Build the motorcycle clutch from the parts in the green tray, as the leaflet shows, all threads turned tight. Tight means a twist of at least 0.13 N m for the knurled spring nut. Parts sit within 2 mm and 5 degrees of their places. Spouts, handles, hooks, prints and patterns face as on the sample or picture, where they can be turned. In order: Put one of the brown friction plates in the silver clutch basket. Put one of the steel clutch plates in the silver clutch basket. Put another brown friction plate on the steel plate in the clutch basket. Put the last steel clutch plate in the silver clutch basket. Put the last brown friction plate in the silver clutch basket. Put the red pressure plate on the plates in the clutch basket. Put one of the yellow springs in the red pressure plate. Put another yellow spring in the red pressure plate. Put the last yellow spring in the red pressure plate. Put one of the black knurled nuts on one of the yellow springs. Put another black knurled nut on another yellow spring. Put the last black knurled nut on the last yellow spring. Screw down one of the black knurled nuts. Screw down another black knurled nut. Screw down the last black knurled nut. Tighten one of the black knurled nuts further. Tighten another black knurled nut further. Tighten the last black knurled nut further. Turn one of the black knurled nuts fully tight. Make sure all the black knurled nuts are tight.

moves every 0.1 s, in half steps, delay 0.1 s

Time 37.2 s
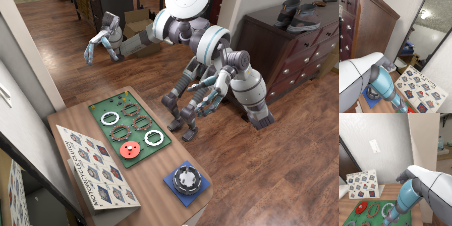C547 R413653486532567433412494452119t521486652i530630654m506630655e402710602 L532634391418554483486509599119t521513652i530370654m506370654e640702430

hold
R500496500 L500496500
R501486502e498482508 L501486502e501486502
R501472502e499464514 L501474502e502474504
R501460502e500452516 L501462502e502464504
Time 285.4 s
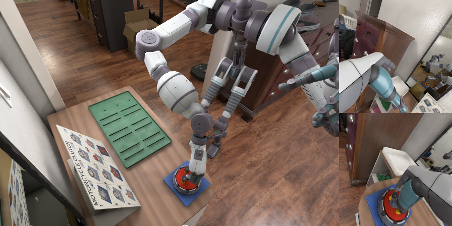C547 R539705343499600496476496403013t521534653i523582655m508554593e480616460 L595589345418554481483509598119t521514652i530370654m506370654e701658389

R522500518
R493500510
R467500500e488492510
R456500509e478488518
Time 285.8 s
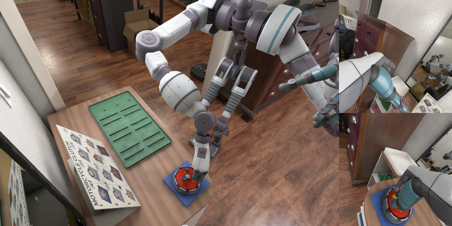C547 R541705345499600496477496403014t521534653i523583655m508554593e480617460 L595589345418554481483509598119t521514652i530370654m506370654e701658389

R457500517
R464502492501500499500i500495499
R478498456i501494499
R505498462i500498500
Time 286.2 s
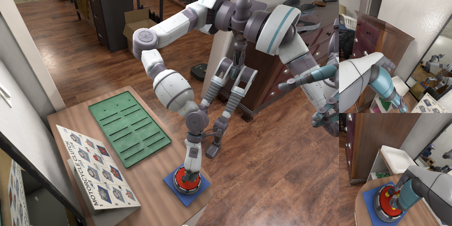C547 R533705344500600496477496403014t522533654i523582655m508554593e476616463 L594589346418554481483509598119t521514652i530370654m506370654e700658389

R533502487e520498481
R542502490t502501500i500501500e525498476
R537498480t505503500
R521498495t507508499
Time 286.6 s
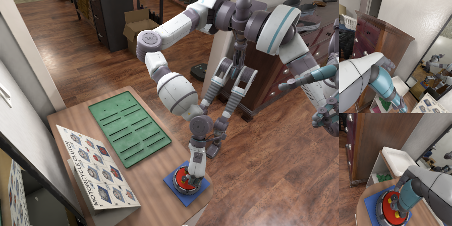C547 R539705340499600497477497403020t517527654i523581655m508554593e481616459 L595589345418554481483509598119t521514652i530370654m506370654e700658389

R501500514499498501500t505510498
R487504523500486500500t503508498
R481504518500472500500t501505499
R486502509499466499500e478484521
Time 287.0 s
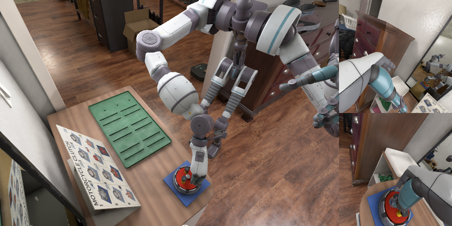C547 R539706342499600497484496401011t524536653i523582655m508554593e480616459 L595589345418554481483509598119t521514652i530370654m506370654e701658389

R493502502500464500500t498502500
R500500497501464499500
R501502499501464499500t498500500
R499498499501464499500t498500500
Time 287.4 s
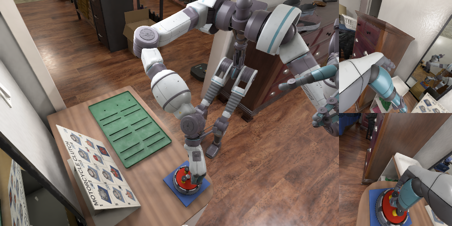C547 R538706342500600497510497401011t523537653i523582655m508554593e477613462 L595589345418554481483509598119t521514652i530370654m506370654e701658390

R499498499499468499500t498499500e499482499
R499498499499480499500t498499500
Rt498499500
hold
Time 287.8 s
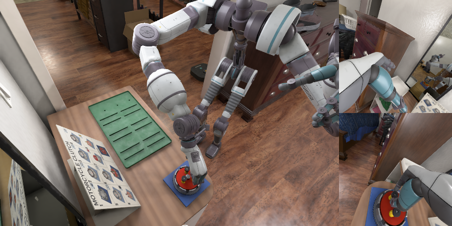C547 R537706342501600496528496404012t521535653i523582655m508554593e477610462 L595589345418554481483509598119t521514652i530370654m506370654e700658389

Rt500499500
Rt501501500i500499500
R500502500t501504500i500496500
R503502500
Rt500499500i500496500
Rt500498500i500495500
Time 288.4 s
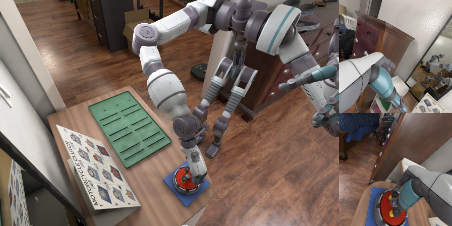C547 R538706342501600496528496404009t521537653i523579655m508554593e477610462 L595589345418554481483509598119t521514652i530370654m506370654e701658389

Ri500498500
Rt501509498i501493498m500500498
Rt502518496i503485495m500499496
Rt503524493i504479492
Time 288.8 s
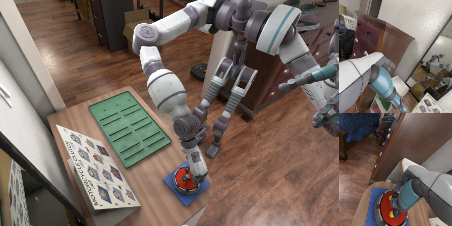C547 R538706342501600496528496404008t521536653i524576655m508554592e477610462 L595589345418554481483509598119t521514652i530370654m506370654e701658389

Rm500500496
R500500500t502522493i503479492m500500496
Rm500500496
Rm500500496
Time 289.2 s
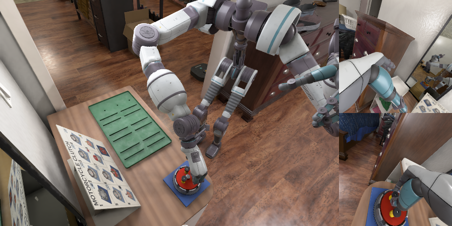C547 R538706342501600496528496404006t521538653i524575654m508554588e477610462 L595589345418554481483509598119t521514652i530370654m506370654e701658389

R500500500500502500500m500500496
R500500500500516500500
R500500500500530500500t503522493m500500496
R500500500500538500500
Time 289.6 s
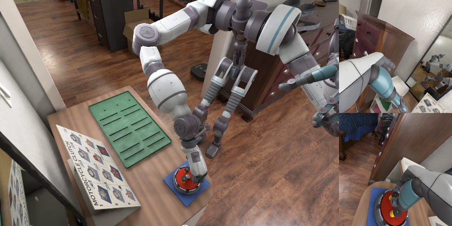C547 R538706342501600497523496403006t520538653i524575654m509554583e477610462 L595589345418554481483509598119t521514652i530370654m506370654e701658389

R500500500500540500500e506512497
R500500500499540501500m500502498
R500500500499538501500
R499500501500524500500
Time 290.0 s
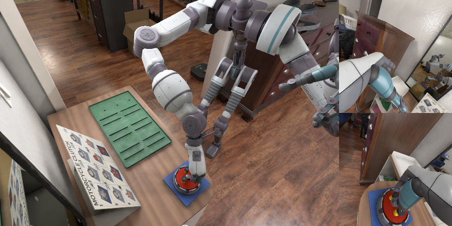C547 R538706342500600496491496400006t518538653i524575654m509555579e478615461 L595589345418554481483509598119t521514652i530370654m506370654e701658390

Rt507522494
hold
hold
R500500500501508501500
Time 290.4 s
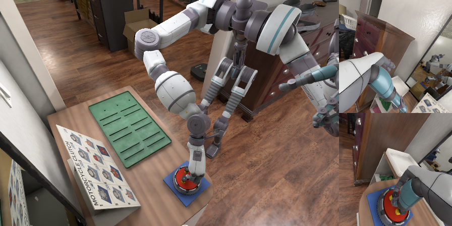C547 R538706342500600496485496401007t519538653i524575654m509556579e479615461 L595589345418554481483509598119t521514652i530370654m506370654e701658390

R500500500501524501500
R500500500500534500500e516506485
R500500500499536501500
R499500501500528503500
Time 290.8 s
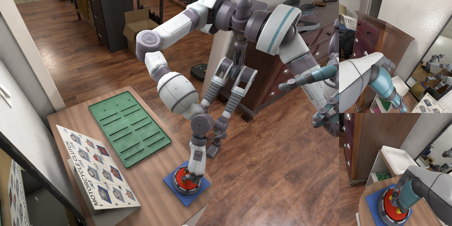C547 R538706342500600497470497405007t519538653i524575654m509556579e481616459 L595589345418554481483509598119t521514652i530370654m506370654e701658390

R499500501501514501500
R500500500500504500500t507522493i503480493
hold
hold
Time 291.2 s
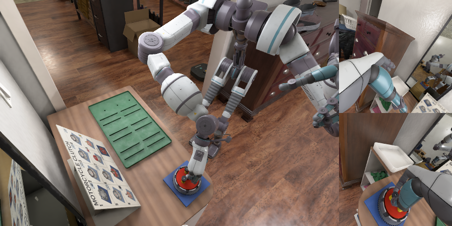C547 R538706342499600497458496409007t519538653i524575654m509556579e483617458 L595589345418554481483509598119t521514652i530370654m506370654e701658389

R499500501500508500500
R500500500500520500500
R500500500501530501500e521504484
R500500500501532501500
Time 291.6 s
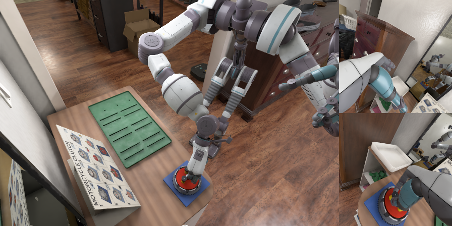C547 R538706342499600497453496412007t520538653i524576654m509556579e484618457 L595589345418554481483509598119t521514652i530370654m506370654e701658389

R500500500500526500500
hold
hold
Rt508522493
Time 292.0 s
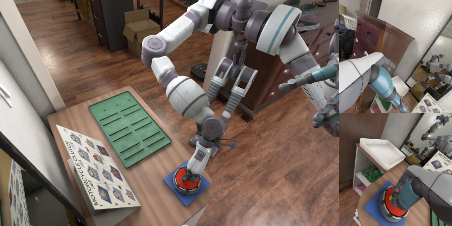C547 R538706342499600497438497421007t519538653i524576655m509556579e487620454 L595589345418554481483509598119t521514652i530370654m506370654e701658389

hold
R500500500501506501500
R500500500501516501500
R501500501500522500500e518502487
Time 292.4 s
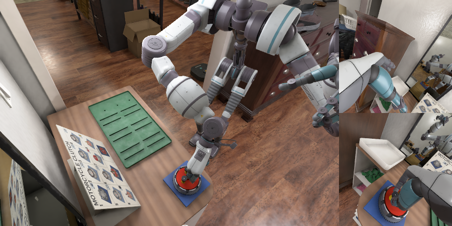C547 R538706342498600497437497422007t520538653i524576655m509556579e488620454 L595589345418554481483509598119t521514652i530370654m506370654e701658389

R501500501499524501500
R501500501499518501500
R500500500500510500500
hold
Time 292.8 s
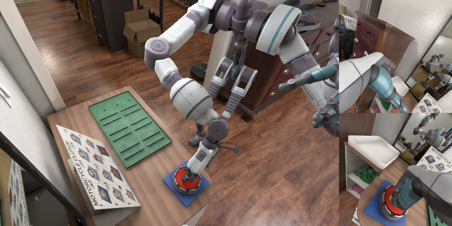C547 R538706343497600497427496432007t520539653i524576655m509556579e491621451 L595589345418554481483509598119t521514652i530370654m506370654e701658389

hold
hold
R500500500501506501500
R501500501500518500500
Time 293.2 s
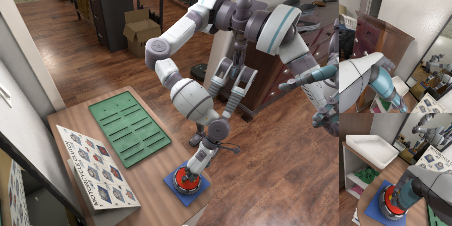C547 R538706343497600497425496433007t520538653i524576655m509556579e491621451 L595589345418554481483509598119t521514652i530370654m506370654e701658389

R501500501500526500500
R500500500500528500500e524532489
R500500500501522501500e521538495
Rt509522493
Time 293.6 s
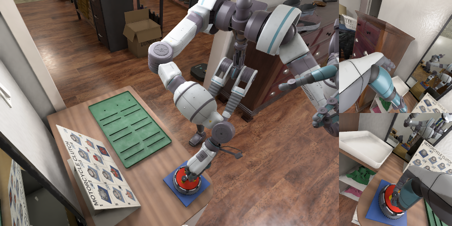C547 R538706343497600498415497447007t520539653i524576655m509556579e495624449 L595589345418554481483509598119t521514652i530370654m506370654e701658389

hold
hold
hold
R501500501500508500500e507512498
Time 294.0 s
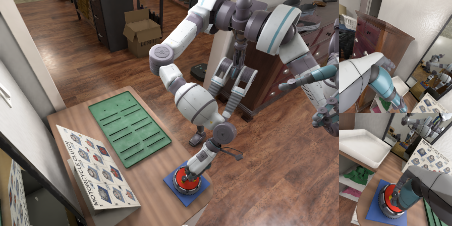C547 R538706343497600498414496449007t521538653i524576655m509556579e496627449 L595589345418554481483509598119t521514652i530370654m506370654e701658389

R501498501500520500500e518534498
R501500499500528500500e528546496
R501500499500530500500e535550494
R501498501499524501500
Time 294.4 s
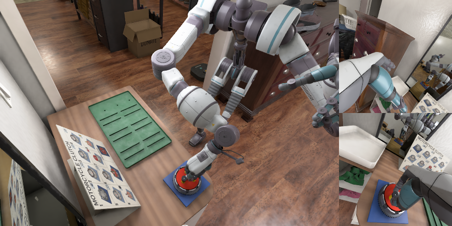C547 R538706343497600499408497462007t521538653i524576655m509556579e499633449 L595589345418554481483509598119t521514652i530370654m506370654e701658389

hold
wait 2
Rt506517495i502485495
Rt502506499i500495499
Rt500499500i500501500
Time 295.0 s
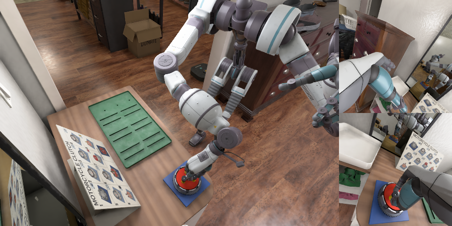C547 R538706343496600499405496469007t521538653i524576655m509556579e503637448 L595589345418554481483509598119t521514652i530370654m506370654e701658389

hold
Rt501499500
Rt501499500i500500499
Rt501497500i500502500
Rt501496500
Rt500498500i499502500
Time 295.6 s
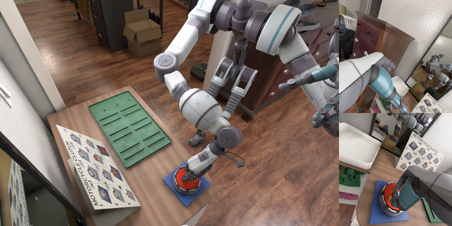C547 R538706343496600499405496469012t521535653i524580655m509556579e503637448 L595589345418554481483509598119t521514652i530370654m506370654e701658389

Rm500499502
Rm500499507
Ri500501500m500499509
Rm500500505
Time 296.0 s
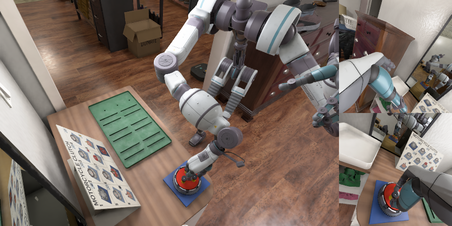C547 R538706343496600499405496469014t521534653i523581655m509555581e503637448 L595589345418554481483509598119t521514652i530370654m506370654e701658389

Rm500498505
Rm500499505
Rm500500506
Rm500500503
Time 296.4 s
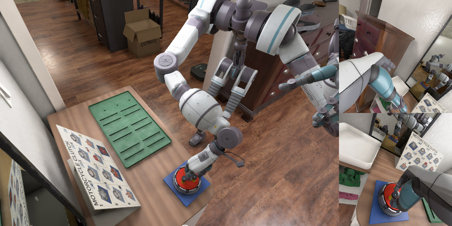C547 R538706343496600499405496469013t521534653i523582655m509553590e503637448 L595589345418554481483509598119t521514652i530370654m506370654e701658389

R500498500m500501502
R500488500500496500500
R500476500500488500500
R500476500500478500500
